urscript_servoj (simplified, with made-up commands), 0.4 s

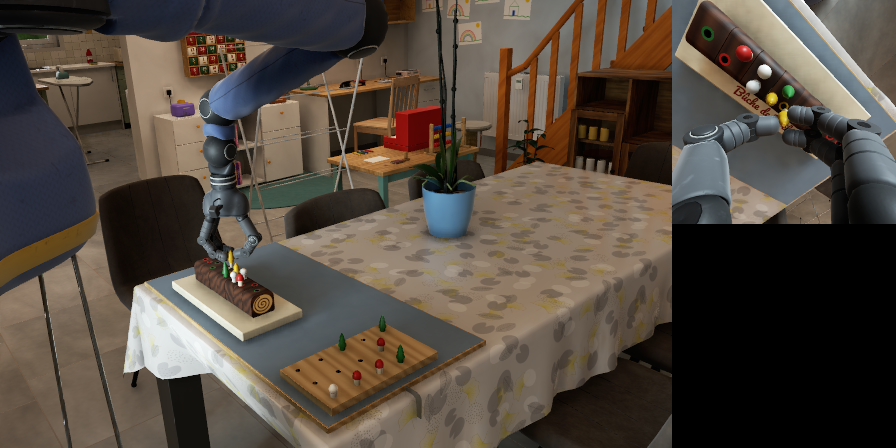R joints 83 17 -111 91 -67 -7 66, 735 9 124, 1 0 -100, -13 99 0, 4, tips 0 -16 158, 15 13 160, -15 9 159. Torso joints 894. Camera -398 -737 670, 87 36 -34, 37 -93 -4
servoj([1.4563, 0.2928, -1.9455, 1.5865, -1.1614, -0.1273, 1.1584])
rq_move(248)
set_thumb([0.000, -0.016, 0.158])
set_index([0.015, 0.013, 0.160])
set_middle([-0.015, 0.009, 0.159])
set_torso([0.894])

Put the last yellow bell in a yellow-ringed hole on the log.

servoj([1.4439, 0.2952, -1.9502, 1.5837, -1.1525, -0.1382, 1.1530])
rq_move(255)
set_thumb([0.000, -0.014, 0.157])
set_index([0.015, 0.010, 0.159])
